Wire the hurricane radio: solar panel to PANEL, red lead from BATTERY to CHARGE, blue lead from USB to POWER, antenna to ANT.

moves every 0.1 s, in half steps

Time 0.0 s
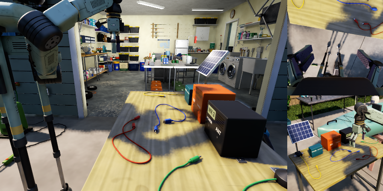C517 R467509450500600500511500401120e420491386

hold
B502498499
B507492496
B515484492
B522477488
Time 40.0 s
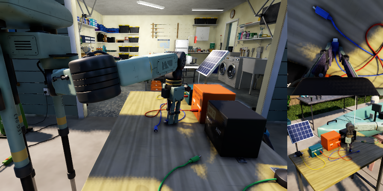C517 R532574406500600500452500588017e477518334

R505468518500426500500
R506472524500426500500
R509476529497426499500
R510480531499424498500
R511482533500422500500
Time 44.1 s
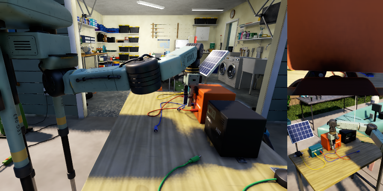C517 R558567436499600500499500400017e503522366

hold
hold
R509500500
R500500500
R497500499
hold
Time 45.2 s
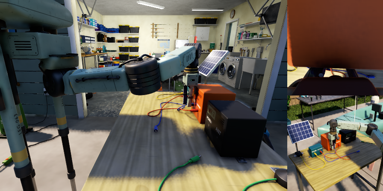C517 R558567436502600501499501400028e502522364

R497498499500502500516
R496482497500504500500
R492464493500510500500
R469452474500534500500e473446472
R446454452500558500500e455438447
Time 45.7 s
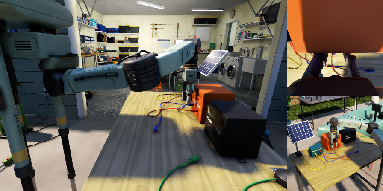C517 R555561433503600501488501401044e500517362

R432466435499570503500
R428482432502572503500
R425494427501574502500
R424500425501574502500
R427504426500572504500
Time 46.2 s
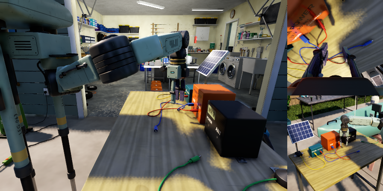C517 R537556416503600500431502427044e483509343

R427510426500574504500
R426514424502576503500
R431520429501572502500
R439526435501564502500e421508452
R450528450501554502500e437520461
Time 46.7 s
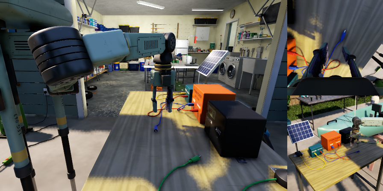C517 R519560397501600500402501482044e461508328

R467528466501540502500
R483524482499526503500
hold
R499504498
R500500500500500500500
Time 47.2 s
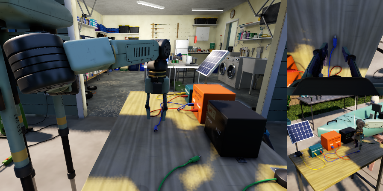C517 R514565392500600500400500503044e455510324

hold
hold
R504514503500502500488
R505528504
R505542504500504500500
R501548502500504500500
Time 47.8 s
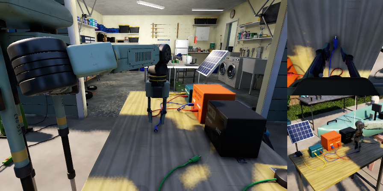C517 R515570393500600500400500505032e457512324

R500540500
R500528500500502500485
R500512500
R496504500
hold
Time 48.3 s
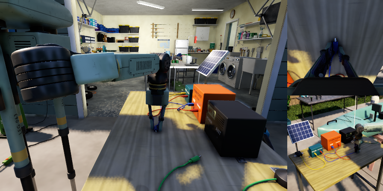C517 R515576393500600500400500507017e457515324

hold
hold
R500500500500498500483
hold
hold
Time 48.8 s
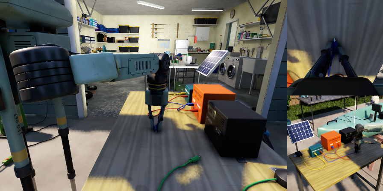C517 R515576393500600500400500506013e457515323

hold
hold
hold
hold
hold
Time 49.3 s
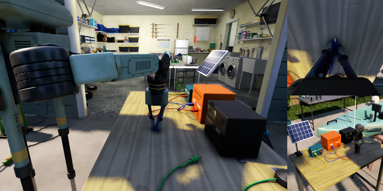C517 R515576393500600500400500506011e457515323

hold
hold
R502486499500494500500
R505474497500484500500
R517460493500460500500
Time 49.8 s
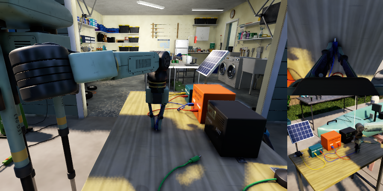C517 R515574393500600500400500501011e457514324

R529454486500436500500
R540458482500424500500
R549470477500422500500
R554480474500420500500
R559488474499422498500
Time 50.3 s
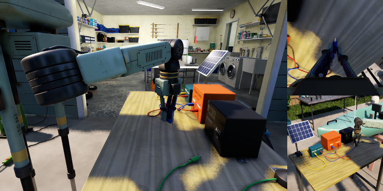C517 R524565389500600500415500447011e462517325

R560496476499422498500
R563500477499420498500e529500516
R561506478499420498500e526486518
R560506480499424498500e529494518
R554510486499438498500e530508518
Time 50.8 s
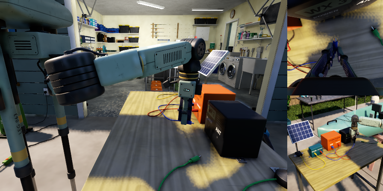C517 R541565382500600500475500403011e469517329

R548512492499456498500
R534510495499476498500
R521506497
R511502499
hold
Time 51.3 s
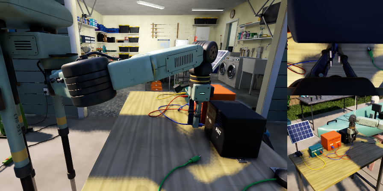C517 R549567381500600500496500400011e474519332

R500500500
hold
hold
hold
R504500500
R509500500
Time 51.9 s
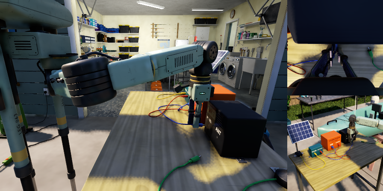C517 R549567381500600500496500400011e474519332

R511500499
R511500499
R512500500
R512500500499498498500
R513500499
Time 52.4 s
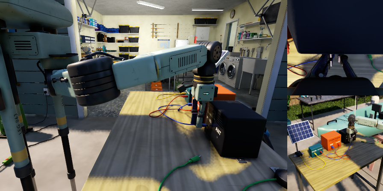C517 R553567381500600500496500400011e476519334

R513500499501500497500
R513500499
R515500498
R515500498498500497500
R520502498
